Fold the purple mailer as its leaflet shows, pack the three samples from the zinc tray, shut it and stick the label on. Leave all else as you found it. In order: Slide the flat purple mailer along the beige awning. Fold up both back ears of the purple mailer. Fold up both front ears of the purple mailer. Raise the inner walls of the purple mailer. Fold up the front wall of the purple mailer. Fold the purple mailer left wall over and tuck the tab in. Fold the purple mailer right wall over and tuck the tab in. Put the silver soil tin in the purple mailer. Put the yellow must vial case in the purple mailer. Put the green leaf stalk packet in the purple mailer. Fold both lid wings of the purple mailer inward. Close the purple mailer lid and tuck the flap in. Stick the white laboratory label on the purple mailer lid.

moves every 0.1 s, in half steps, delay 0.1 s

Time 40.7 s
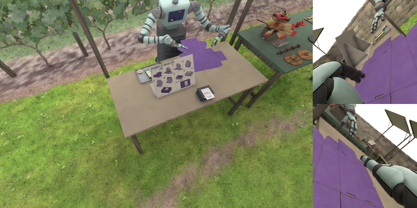C558 R551775599536593490589463475033t561572573i521612590m503622593e443751625 L644775622473593474566538565081t513511603i518411604m503410605e643773705

Rt454440517i498484508m500479506
Rt464465504m500490502
Rt483484498
Rt492493499
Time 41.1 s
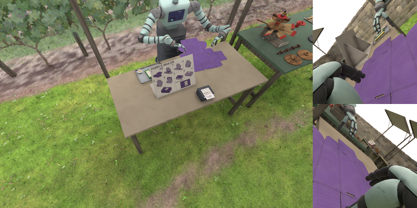C558 R551775599536593490589463475081t522496605i518591603m503591605e443751625 L644775622473593474566538565081t513511603i518411604m503410605e643773705

Rt495500500i500497501m500498500 Lt500499500i500501500m500501500
R500512502t497507500i500489501m500493500 L498510502t500493501i500507501m500507500
R500530502t499513501i500485501m500488500 L496530501t500488501i500512501m500512500
R500538502t500512500i500487500m500487500 L496538501t500484501i500510500m500512500
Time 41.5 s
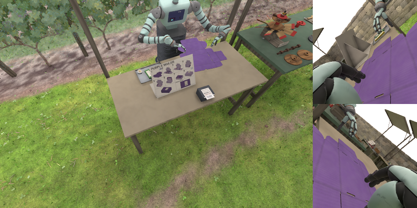C558 R551776599536593490589463475081t513493604i518586605m503588605e444752625 L644776622473593474566538565081t513509603i518415605m503412605e642773705

R500534502t500511500i500490500m500487500 L498534500t500486501m500512500
R500522502t500504500i500495500m500493500 L498522500t500494500i500506499m500510500
Rt500504500i500496500m500495500 Lt500495500i500502500m500505500
Rm500499500 L498498502i500504500m500504500
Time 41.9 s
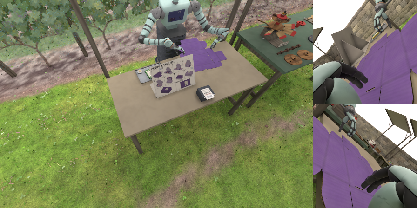C558 R551784599536593490589463475053t513506605i518571605m503573605e444756627 L644784622473593474566538565055t513493605i518426606m504427605e639776706

R498498502t500511500i500493500m500497500 Lt500499500i500499500m500501500
Rt500502500i500499500 Lt500492500i500505500m500503500
Rt500507500i500496500m500497500 Lt500499500i500502500m500501500
Rt500497500i500503500m500499500 Lt500494500i500504500m500503500
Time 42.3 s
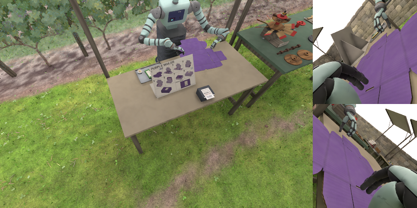C558 R551784599536593490589463475043t513512605i518566605m503570605e444756627 L644784622473593474566538565050t513491605i518428606m504430605e639776706

R498494502 L500498502t500502500i500501500m499500500
Lm500499500
Lm500499500
hold
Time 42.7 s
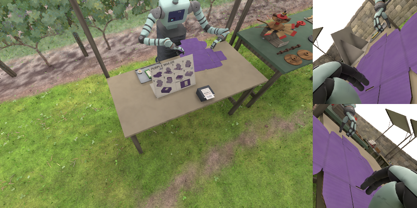C558 R551784599536593490589463475046t513510605i518569605m503569605e444756627 L644784622473593474566538565045t513489605i517431606m503431605e639776706

hold
R503500495500496500500 L499498506500498500500
R508500488500494500500 L500500510500494500500
R509500486500492498500 L503502512500492500500
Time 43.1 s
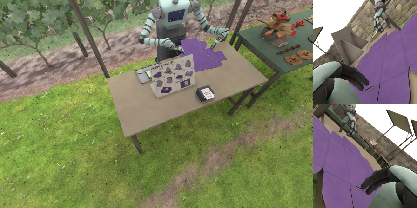C558 R552784598536593491590463476047t513510605i518569605m503569605e445755627 L644784623473593474566537566047t513490605i517431606m503431605e639776706

R509502486500492498500 L502502510500492500500
R506506490 L499506506
R502512500 L497512503e487510495
R500516502 L494514501
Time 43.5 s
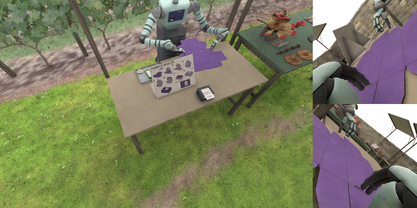C558 R554786595537593492590462480047t513510605i518569605m503569605e447754624 L644786624474593473563537568047t513490605i517431606m503431605e637778709

R502516502 L494514501
R501510504 L498510500
R501504504 L498506500
R500504502 L498506500
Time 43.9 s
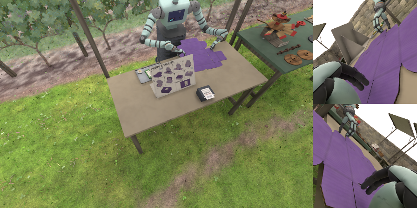C558 R554788596537593492590462480046t512511605i518569605m503569605e447755625 L644789624475593473563537568046t513489605i517431606m503431605e635779708

Lt500502500
R500504500500500500500
hold
R502504500t502497500 Lt500503500
R509504502 L493504497
R513504505 L487504495t501504501
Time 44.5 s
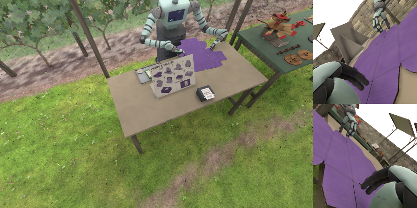C558 R554789596536593492591463480046t512511604i518569605m503569605e448755625 L644789624475593473563537569046t512489604i517431606m503431605e635779708

R515504505 L485506495
R513504503t503499500 L485506497
R509504502
R507502503t504500500 L493506497t504499500
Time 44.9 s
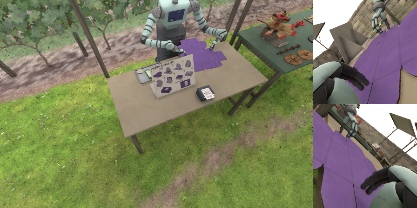C558 R557788596536593492591463480048t511508604i518569605m503569605e450756624 L641788624476593473563536569050t510493605i517431606m503431605e635780708

R504498501 L495502497
R502492502t504501501 L496496499t505497500
R500484502 L496486501t505496500
R501474504t503502501 L496476501
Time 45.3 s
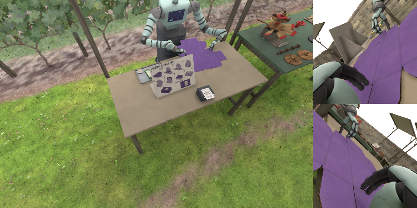C558 R557788596536593492591463480049t513507604i518569605m503569605e450756624 L641788623475593473563536569051t512494604i517431606m503431605e635780708

R503466505t502504500 L492468502t503495500
R510462506t502505500 L488460501
R520454508500500500500t502506500 L478454494t503494500e503492487
R531450512t502508500 L467450491t503493500e500494482
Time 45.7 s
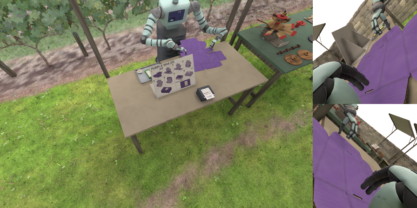C558 R558782597536593492591463480052t513505605i518569605m503569605e450754622 L640782623475593473563537568051t513494604i517431606m503431605e637778708

R540454514500502498500t503509500 L457454489498498502500t503491500
R548464516500504498500t504511500 L450464484498496502500t503490500
R557476516499508496500t505512500 L445476481497492503500t504488500
R561490518501512494500t506513500 L440492478497488505500t504487500
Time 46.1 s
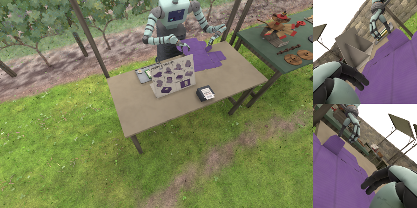C558 R566772599536593491591463480052t510504604i518569605m503569605e458752618 L632772621476593472562537569053t512496604i517431606m503431605e638777705

R563512515501514494500t507512500 L440514476495486507500t504486500e445536489
R560530512498514492500t506504500 L444534475495486507500e429544495
R549542510499514494500t502496501 L453544481495486505500t497501501
R539548512497514495500t498490502 L461548488495488503500t495509502
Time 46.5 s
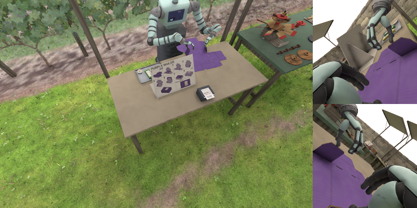C558 R579772603538592488587460472033t518523603i518569605m503569605e471759620 L619772616476592468554540574033t519476603i517431606m503431605e629782703

R529546512497514495500t497488502 L468544493495488503500t496508501
R517542511497512495500t496489501 L477540497494490501500t497508501
R508534509t496491500 L485534499496494501500t497507500
R505526503 L492526500t498507500
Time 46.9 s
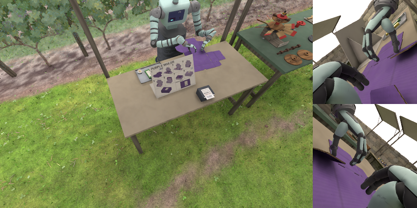C558 R586783605540590483583457464044t516513605i518569605m503569605e477770628 L613783613477590463547543577042t513485605i517431606m503431605e616789706

R502514502t497495500 L498514500t499506500
hold
Lt500505500
Rt499495500
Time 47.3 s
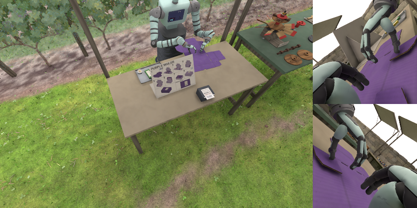C558 R586785605540590482582456464046t513510605i518569605m503569605e478771629 L612786613478590462546544577045t512488605i517431606m503431605e613789707

R501506496 L500500500t501506500
L500498500t501507500e508504500
R500504498e503520497 Le516514497
Re504530491 Lt501507500e519524492
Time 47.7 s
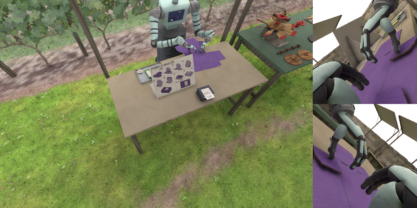C558 R586785605540590482582457463047t513510605i518569605m503569605e478771629 L612786613478590462546544577046t512489604i517431606m503431605e614790707

Rt498495500e505536485 L502498500e522532487
Re508538482 Le523534485
Re510540479 Lt501507500e525536484
R502506498e510536481 L500500500e525532484
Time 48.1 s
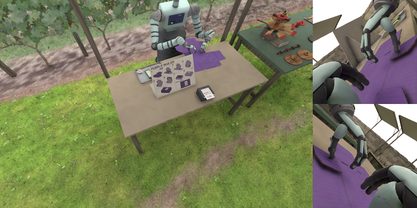C558 R586785605540590483582457463046t513510604i518569605m503569605e479778625 L612786613478590463546544578046t512490604i517431606m503431605e619796705

Rt497494500e509532484 Le522528487
R502508500 L500502500t501508500e512520491
Le505512495
Rt497493500
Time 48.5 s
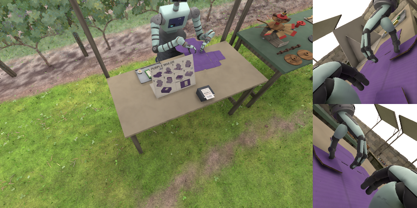C558 R586785605540590483582457463046t513511604i518569605m503569605e481784621 L612786613478590463546543578046t513489604i517431606m503431605e624801702

hold
R502508498 Lt501508500
Rt497493500 Lt501508500
Lt501509500
R493494495 L507488503502500500500
R479474490500498502500t497493500 L518466506502502500500
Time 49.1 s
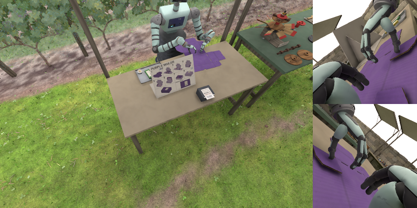C558 R586785605540590483582457463047t513510604i518569605m503569605e482785621 L612786613478590462546544577046t513490604i517431606m503431605e624802702

R464442483501494504500 L537436508503506497500
R446416475501492506500t500499500 L555414509505508495500t500499500e590434470
R441420453501492506500t502504500 L570418491505508497500t499494500e579428460
R447444425501492506500t502505500 L581442466505506497500t499493500e557434451
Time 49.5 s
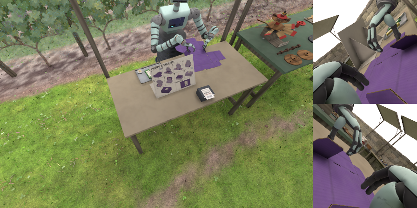C558 R579774601537591484585459466053t510504604i518569605m503569605e476776614 L620774614478592466549540577055t513498605i517431606m503431605e639793698

R459472403503496503500t502505500 L586472443e531448444
R468496390502502502500 L584496427t500497500e509462439
R474508387500504500500t501502500 L583510421500496498500e496468433
R476512387498506498500 L583514419500494498500e491464428
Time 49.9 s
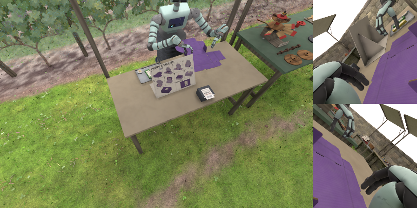C558 R570768581535593487587463468048t512508604i518569605m503569605e469765609 L639767603478593469552538577048t513492605i517431606m503431605e647781687

R483522391498508498500 L572524417500492498500
R496540396500508500500 L557542414498490498500
R506552407500508500500 L545554417500490498500
R511556420498510500500 L535558423500490498500
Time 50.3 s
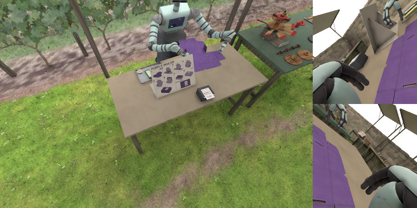C558 R567773556535593486585462464047t513509604i518569605m503569605e473764607 L656773585479592468548538579048t513491605i517431606m503431605e645772672

R511550438498508500500 L521550438499490496500
R509536455498506500500 L513538456499492496500
R507522476 L507522476
R503508493 L500508492
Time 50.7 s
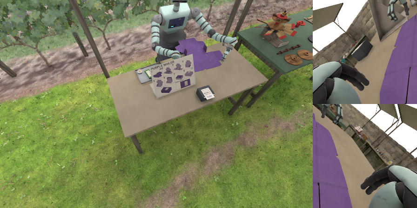C558 R569784541534593484583462459047t513509604i518569605m503569605e482764606 L662783571481592467544538581048t513491605i517431606m503431605e642764662

R500500502498502500500
hold
hold
hold
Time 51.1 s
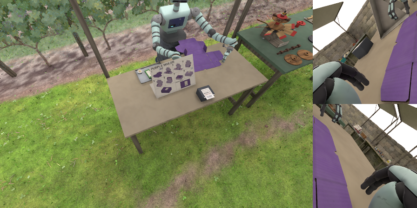C558 R570785540534592483583462459047t513509604i518569605m503569605e484764607 L663785570482593467544538582048t513491605i517431606m503431605e642763661

L497498503
hold
L495498505
hold
hold
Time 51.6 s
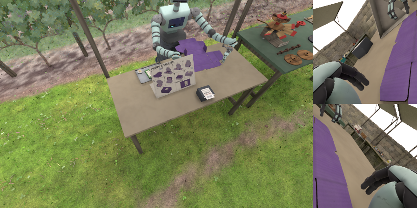C558 R570785540534592483583462459047t513509604i518569605m503569605e484764607 L663785570482593467544538582048t513491605i517431606m503431605e642763661

R497496503 L495496503
R489496498 L486496503500498500500
R480498494500498500500 L478498503
R476498493500496500500 L474500502500498500500
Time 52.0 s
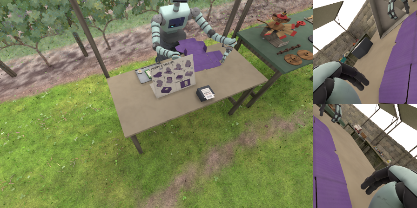C558 R569785539534592483583462459047t513509604i518569605m503569605e483764607 L661785570482593467543538582048t513491605i517431606m503431605e641765662

R476502493 L474500502500498500500
R487512497 L480510502500498500500
R500518502 L488518501
R505518503 L494518501
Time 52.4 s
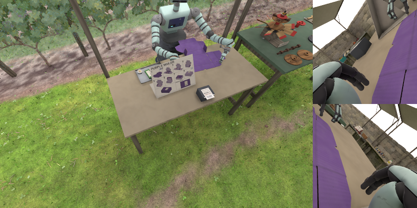C558 R565787537534592483584462460047t513509604i518569605m503569605e482764607 L657787569483593467542538583048t513491605i517431606m503431605e639769663

R503514503 L494512501
R505512505 L490510500
R511510504 L487510495
R515510503 L486510493
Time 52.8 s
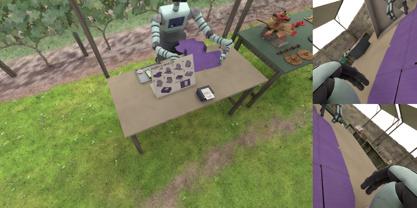C558 R566789538534593483584462461046t510511604i518569605m503569605e483765607 L655788570483593466542538583047t510490604i517431606m503431605e638770663

R515510503t504498501 L487510495t504500501
R511508504 L489510496t505499501
Rt506499501 L493508495t507499501
R504504501 L495504497t508498501
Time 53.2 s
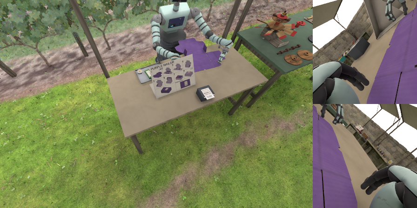C558 R568789539533593483584463460047t509510604i518569605m503569605e485765607 L654788569484593467542537583049t508492604i517431606m503431605e638770663

R504498501t507498501 L496498499t509498501
R504488501t507498501 L496488499
R503478503 L494478501t509497500
R504466507t506501500 L490466502
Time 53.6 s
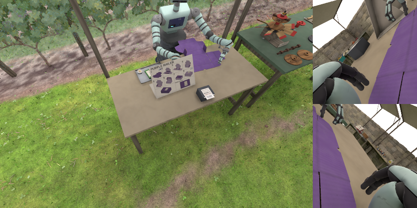C558 R569788538533593484584463460050t512506605i518569605m503569605e485764607 L654787568483593467542537583051t512494605i517431606m503431605e638770663

R508458510t505504500 L486458501t507494500
R519450512t505506500 L477452497t506493500
R532448514t506508500 L466448493t506492500
R542454515t507510500 L456454487498498500500t507490499
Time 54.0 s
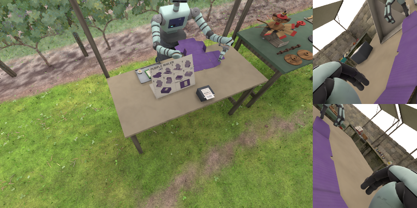C558 R571779539534593483584462461054t511502604i518569605m503569605e485761605 L651779567483593467542537583052t512496605i517431606m503431605e638769662

R549462518502504498500t508513500 L449464482498496502500t507489499
R558478520499508496500t510514500 L442478480497492505500t508487499e470514486
R563494519499514494500t511514500 L438494477495486505500t508487500e463526490
R565518517498514492500t512512500 L439518474495486505500t507488500
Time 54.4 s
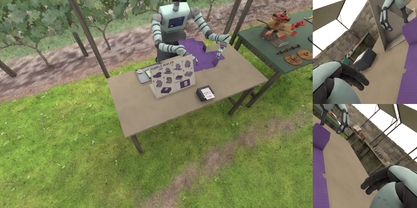C558 R581769544533592481582462458047t510509604i518569605m503569605e491756604 L640769565485592465538538584047t514491604i517431606m503431605e636768659

R560536512498514492500 L447534473495486503500
R549544510497514495500t500496501 L455544479495486503500t498502501
R540542514497514495500t498493501 L458542486492488502500t496506501
R526538517497512495500t496493501 L467538497494488501500t496506501
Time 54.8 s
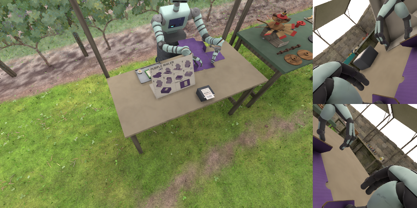C558 R594778546534591477576459450038t520518604i518569605m503569605e499760607 L629778559486591461529541586038t519481604i517431606m503431605e628776660

R517536515495510495500t495492501 L478538501496490501500t495507501
R510534508t494493500 L486534501496494501500t495507501
R503526503500504500500t495494500 L494526499t496506500
R500514502t496495500 L498514500t497506500
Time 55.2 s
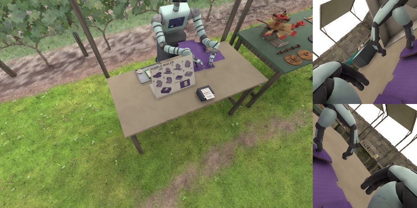C558 R597785548536590473572455446045t515511604i518569605m503569605e503765610 L625785558488590457523544587045t514488605i517431606m503431605e623782663

R498510500500500500500t496495500 L498508500
Lt498506500
Rt497493500 Lt499507500
R496504499t497492500 L502502500502500500500t499508500
